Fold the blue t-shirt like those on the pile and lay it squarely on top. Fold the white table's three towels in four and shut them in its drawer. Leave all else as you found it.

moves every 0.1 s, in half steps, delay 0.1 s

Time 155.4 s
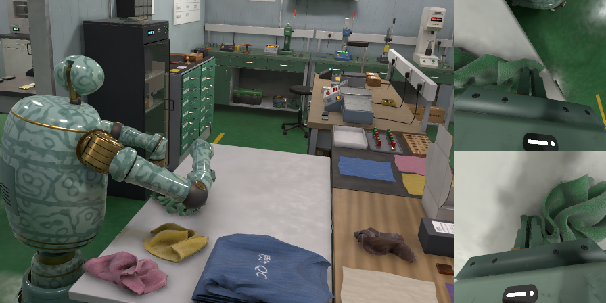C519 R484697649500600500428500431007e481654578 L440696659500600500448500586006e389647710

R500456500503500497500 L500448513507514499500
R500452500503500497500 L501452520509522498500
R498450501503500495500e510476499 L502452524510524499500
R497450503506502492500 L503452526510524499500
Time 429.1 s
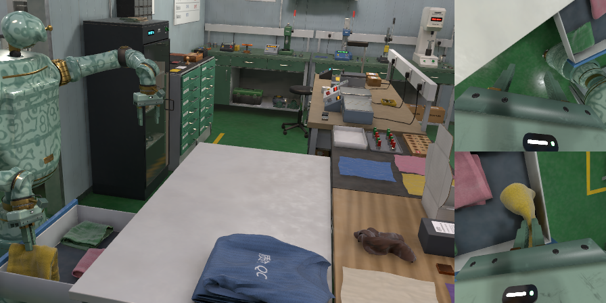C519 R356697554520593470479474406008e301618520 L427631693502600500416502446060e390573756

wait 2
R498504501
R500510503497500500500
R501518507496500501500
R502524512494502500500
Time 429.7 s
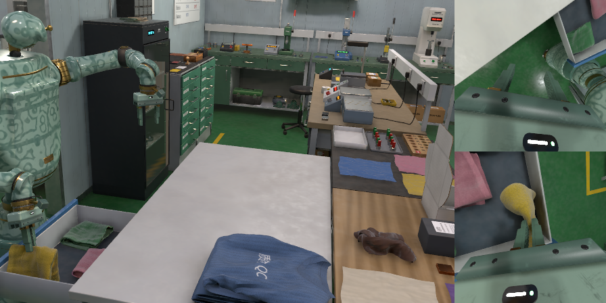C519 R356699554520593469479473406008e301619521 L427631693502600500416502446060e390573756

R503522516493502501500
R504520523491500502500
R505516530490500503500
R504514533488500502500
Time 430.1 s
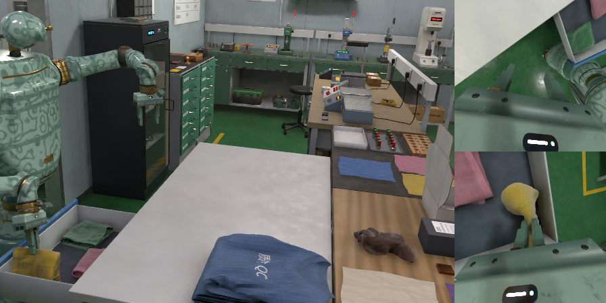C519 R357704558519592464479468407008e304627524 L427631693502600500416502446060e390573756

R506512535488500502500
R506512535488502502500
R506512535488502505500
R504512533488500505500
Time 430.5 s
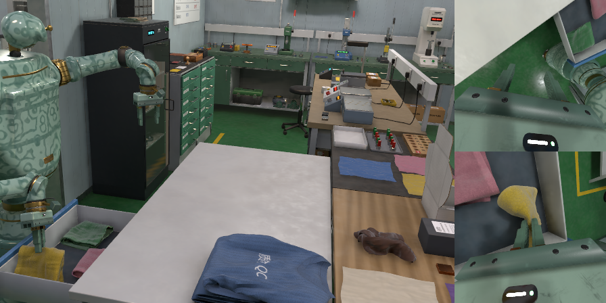C519 R358706565517589457479461410008e308637532 L427631693502600500416502446060e390573756

R506512535490500503500
R506512535491500505500
R504514533491502505500
R504514533493502504500
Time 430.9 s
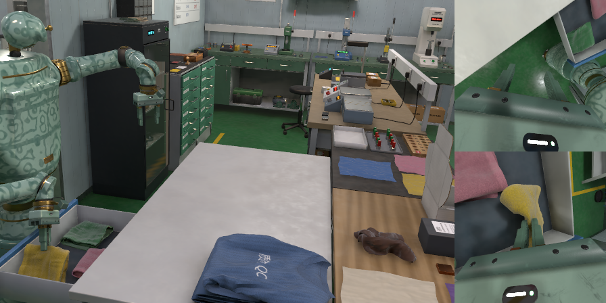C519 R360709572514586451481454413008e311645541 L427631693502600500416502446060e390573756

R503514531494500502500
R502510527495500504500
R501508520495500504500
R502506514
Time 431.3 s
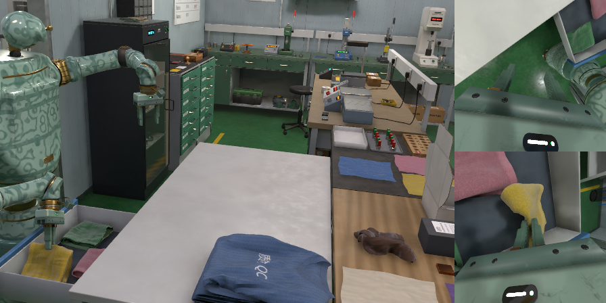C519 R360712579511584447482450416008e313651549 L427631693502600500416502446060e390573756

R501502507498500501500
hold
hold
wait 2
R501502504
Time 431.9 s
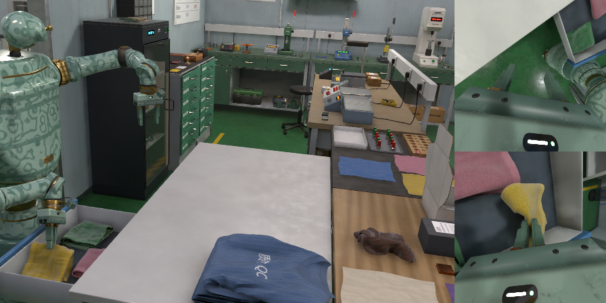C519 R361712580510584447482449416008e314653551 L427631693502600500416502446060e390573756

R502506509498500501500
R501510517497500503500
R502514524495502504500
R503516529495502504500
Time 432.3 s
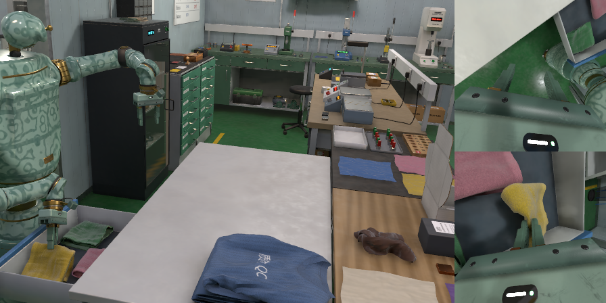C519 R361714582509584446483448416008e315654554 L427631693502600500416502446060e390573756

R505518530497500505500
R503520531497500505500
R503520531497502505500
R504522533498502504500
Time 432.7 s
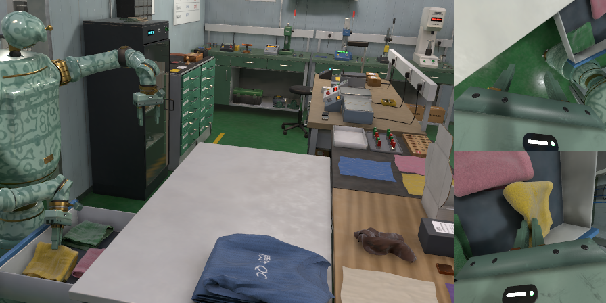C519 R362718588506582443484445418008e317657562 L427631693502600500416502446060e390573756

R504522533498500504500
R504522533498500504500
R506522532
R506522532501502504500
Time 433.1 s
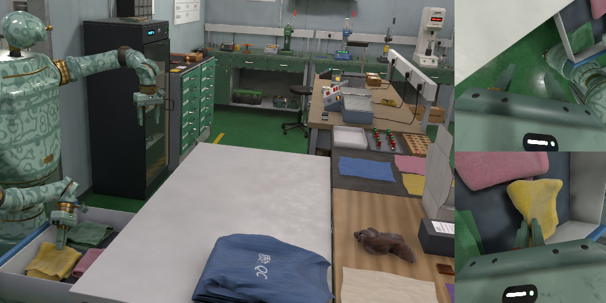C519 R363723594503581442485443419008e321659570 L427631693502600500416502446060e390573756

R505520530
R505518530501500504500
R503516526501500504500
R502512521
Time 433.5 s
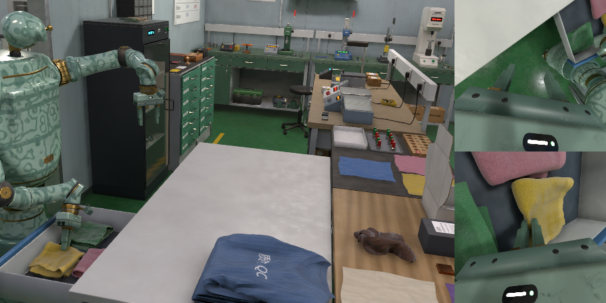C519 R365727601500581442486442419008e325660577 L427631693502600500416502446060e390573756

R502506514
R501502507501500502500
hold
R500500500
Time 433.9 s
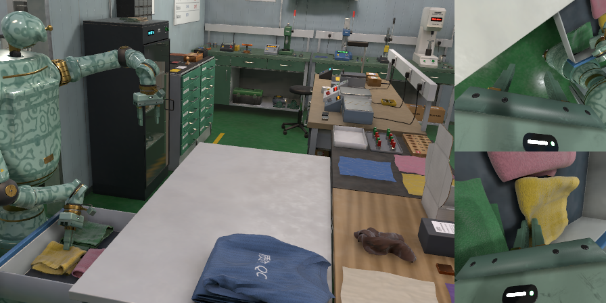C519 R365729604498582443487443419008e326660580 L427631693502600500416502446060e390573756

hold
R500500500500500500511
R500498500
R500496500500500500509
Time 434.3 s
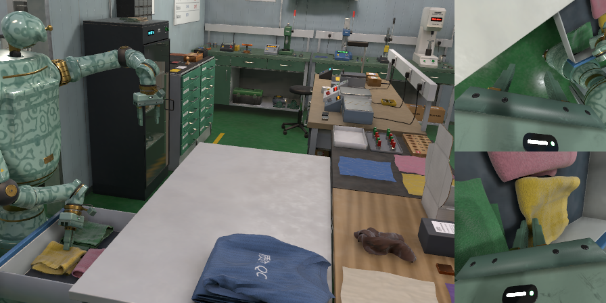C519 R365729604498582443487443419019e326660580 L427631693502600500416502446060e390573756

R500494503
R500492506
R502488512
R503482516
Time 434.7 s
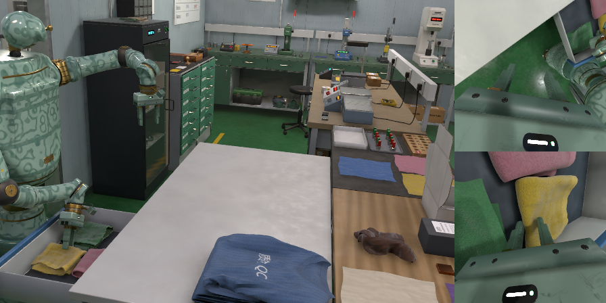C519 R365728604498582443487443419028e326660580 L427631693502600500416502446060e390573756

R502476521
R504468523
R506462516507502499500
R508460509514502498500
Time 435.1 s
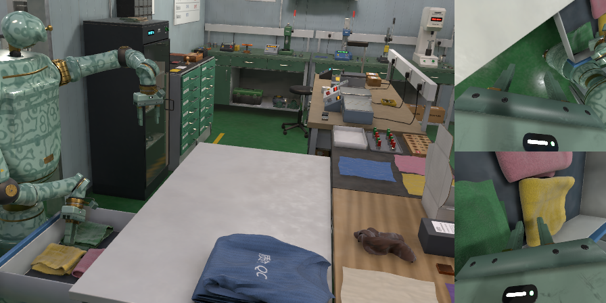C519 R366723608498582443487443419028e325661584 L427631693502600500416502446060e390573756

R506470498514502498500
R504480492513502500500
R503482485514504501500
R503480482517504501500
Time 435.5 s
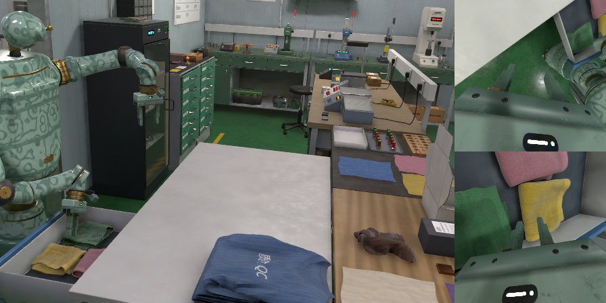C519 R367717609498587451485452414028e322661581 L427631693502600500416502446060e390573756

R503476476521506500500
R504472473524508501500
R505468472527508501500
R505468475526508499500
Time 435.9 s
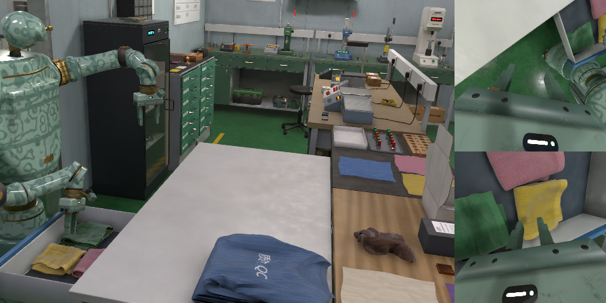C519 R368712604496594465482465408028e320660572 L427631693502600500416502446060e390573756

R505472475517514499500
R501478476510522497500
R501480476507526496500
R500480479506526495500
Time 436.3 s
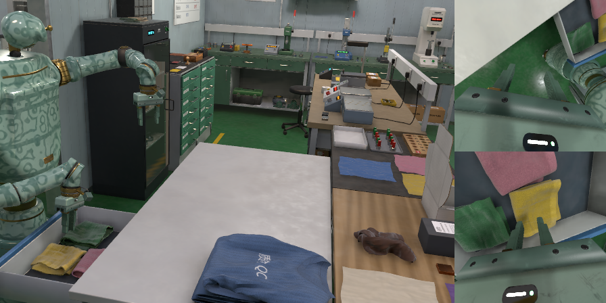C519 R369706599495598479472478407028e317658564 L427631693502600500416502446060e390573756

R502480477506526495500
R500480479507528496500
R501480476507528496500
R501480476506526495500
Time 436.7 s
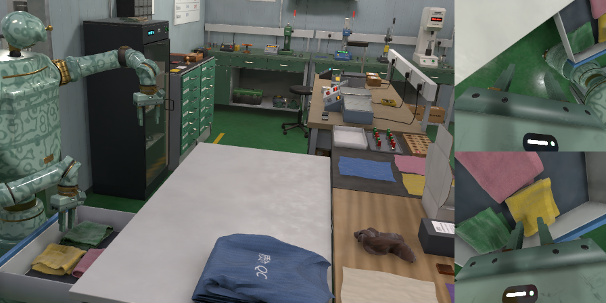C519 R369702595495599485453485413028e314657560 L427631693502600500416502446060e390573756

R500480479506526495500
R500480479507526496500
R502480477507526496500
R502480477506526495500
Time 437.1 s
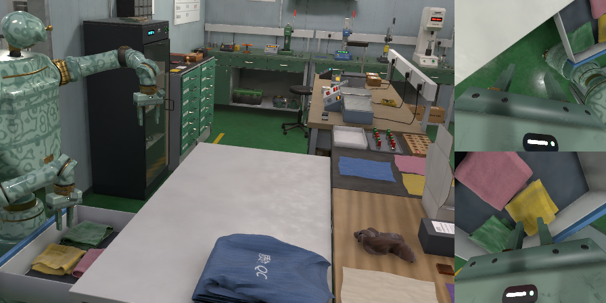C519 R369698590496600491437491423028e312656556 L427631693502600500416502446060e390573756

R502480477506526495500
R502480477506526498500
R502480480506524498500
R500484482505520496500
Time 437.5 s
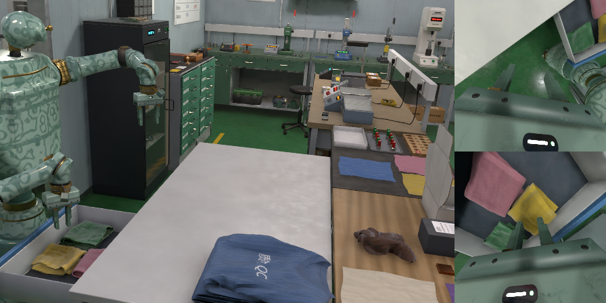C519 R370693585498600496423496436028e310653552 L427631693502600500416502446060e390573756

R500488487505516496500
R499492490503510497500
R500494494
R500498500500502500500
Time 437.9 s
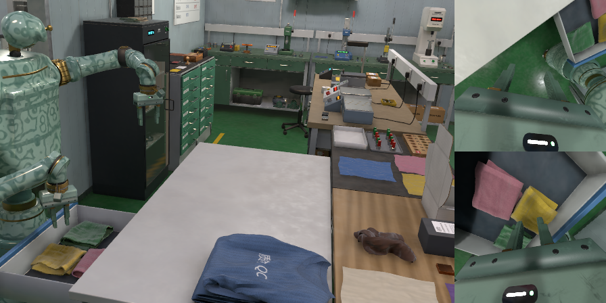C519 R370691582500600500416500445028e308652549 L427631693502600500416502446060e390573756

hold
hold
R494500500503502497500
R488500502505504493500
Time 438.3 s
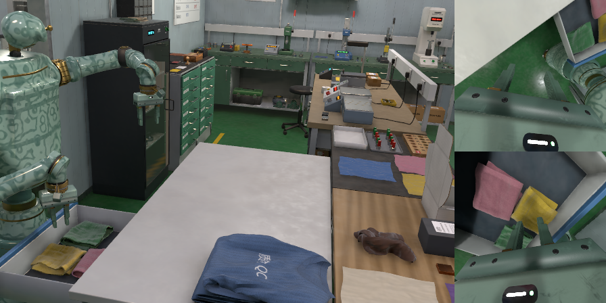C519 R370691582500600500416500446028e308652549 L427631693502600500416502446060e390573756

R481502503507506489500e454506507
R475504505508510488500e440504509
R468506506511512485500e427498507
R465504506513512481500e414492504
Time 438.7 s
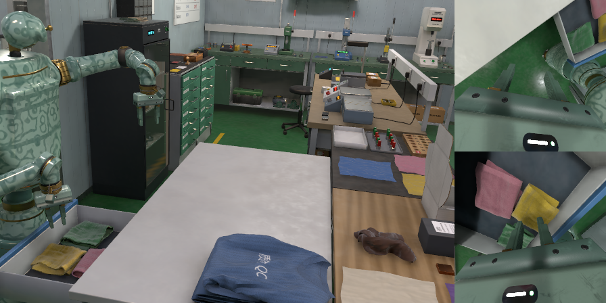C519 R367691583507600504414508450028e299652550 L427631693502600500416502446060e390573756

R464504507514514480500
R465504506514514480500
R465504506514514480500
R465504506514514480500
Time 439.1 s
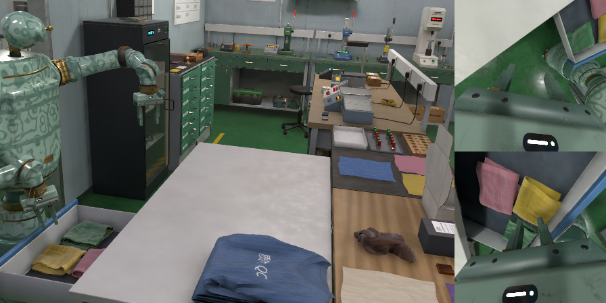C519 R359692585521597513412525460028e281650551 L427631693502600500416502446060e390573756

R464504507513514481500
R464504507513514481500
R464504507514514480500e415456530
R464504507514514480500e419454534
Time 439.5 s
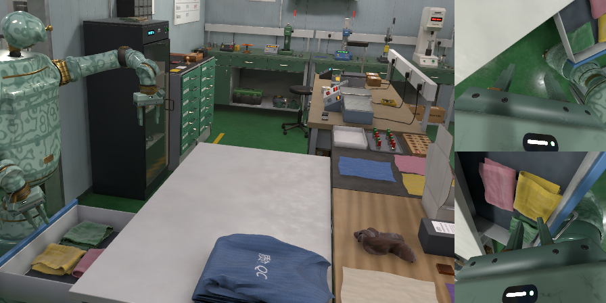C519 R352693586536591520413540472028e263642554 L427631693502600500416502446060e390573756

R462508511514512480500e426454539
R463510518514512480500e433454541
R461512519514514480500e441452539
R461512519514514480500e449452533
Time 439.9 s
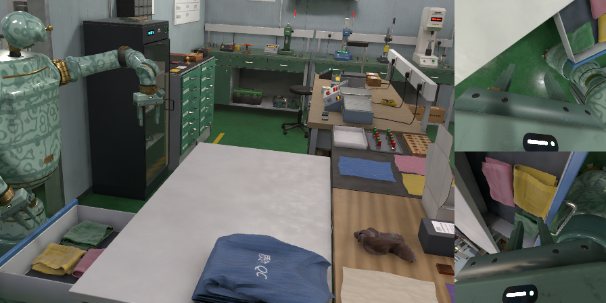C519 R345695589551583525418555485028e247632562 L427631693502600500416502446060e390573756

R461514519514514480500e458456525
R463512518514514480500e468458511
R461510519514514480500e477462504
R461512519514514480500e488470492
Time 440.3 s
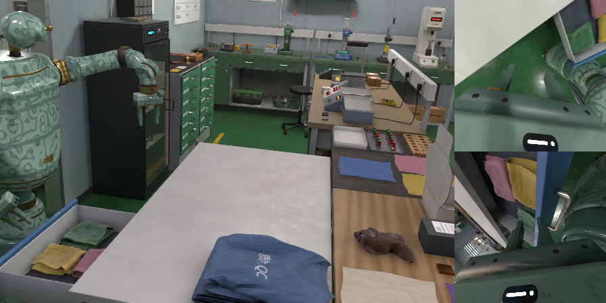C519 R337697593564572527426567499028e239623567 L427631693502600500416502446060e390573756

R464516520513514481500
R467524520510512484500
R475542523508506491500
R482560525
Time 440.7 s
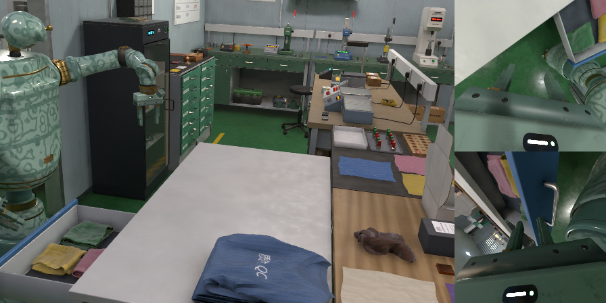C519 R329701597575560526436576512028e237619566 L427631693502600500416502446060e390573756

R487564524
R490556522500500500500
R491542518
R495530512
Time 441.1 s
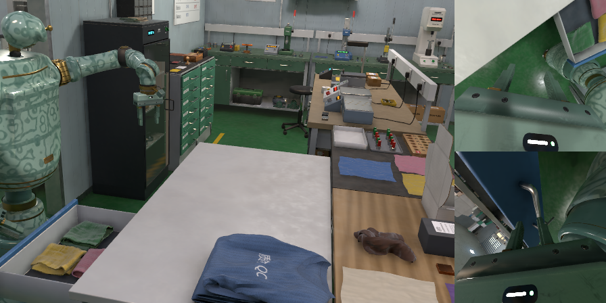C519 R326714602577558527437577514028e241627567 L427631693502600500416502446060e390573756

R495516507
hold
hold
hold
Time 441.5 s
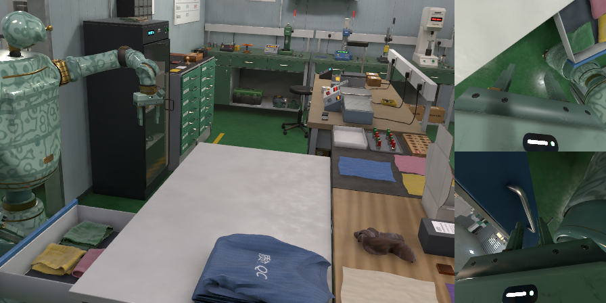C519 R325718604577558527437577514028e242629568 L427631693502600500416502446060e390573756

R511508504
R522516508
R529520510
R527520511
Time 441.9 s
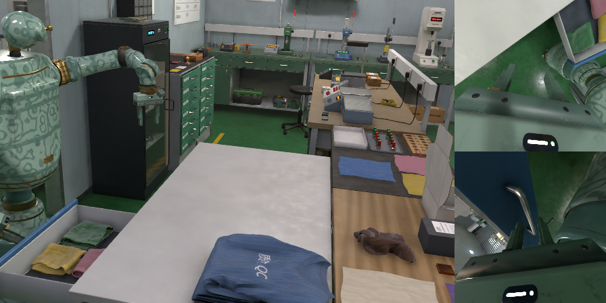C519 R328720605577558527437576514028e244632569 L427631693502600500416502446060e390573756

R527520511
R525518508
R515512506
hold
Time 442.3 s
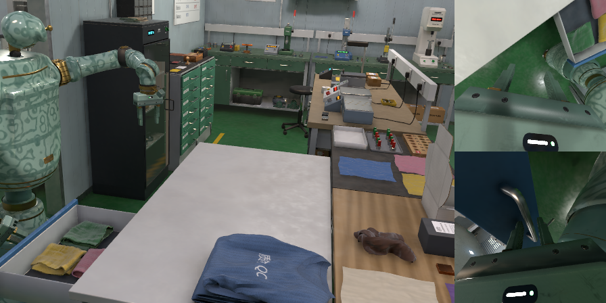C519 R334724606577558527437577514028e247637571 L427631693502600500416502446060e390573756

hold
R500498500500500500472
hold
hold
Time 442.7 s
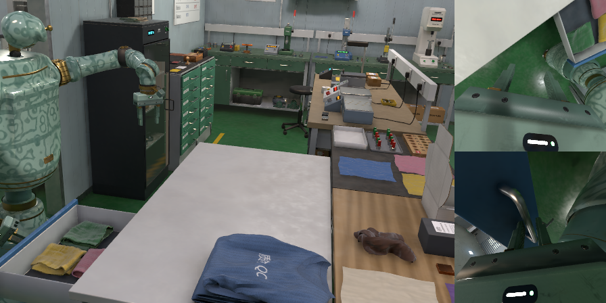C519 R334724607577558527437577514012e248638572 L427631693502600500416502446060e390573756

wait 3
R507500499
R516500497
R532500494
R546500490
